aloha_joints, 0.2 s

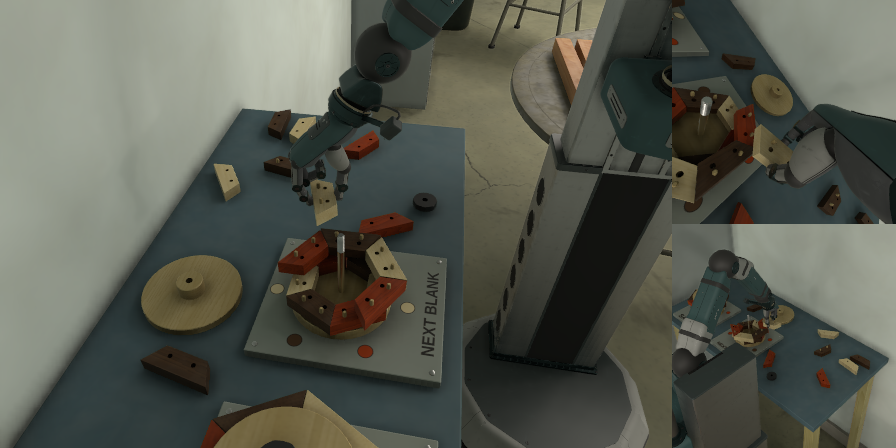R joints 73 40 104 7 0, 237 -544 134, -4 13 -99, 28 -95 -13, 17, tips 15 25 124, 15 69 125, 7 45 63. Torso joints 759. Base. Camera 848 -402 631, -73 -15 -66, -19 98 -1
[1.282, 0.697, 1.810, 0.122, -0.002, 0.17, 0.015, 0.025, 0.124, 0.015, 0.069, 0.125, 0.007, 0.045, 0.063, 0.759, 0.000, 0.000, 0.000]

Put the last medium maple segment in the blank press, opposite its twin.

[1.177, 0.779, 1.666, 0.176, 0.008, 0.02, 0.017, 0.051, 0.116, 0.019, 0.044, 0.117, 0.007, 0.045, 0.063, 0.759, 0.000, 0.000, 0.000]
